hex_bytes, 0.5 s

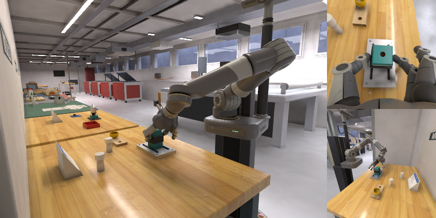R -43 276 865, -38 73 57, 81 -4 58, 58, tips 0 -42 176, 30 95 176, 0 39 178, -30 95 176. Base. Camera 350, 0 17 99, 100 2 0

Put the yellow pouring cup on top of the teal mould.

8A88086EB8138017EB8648007B87FF80096471E80084880080094B735800800800
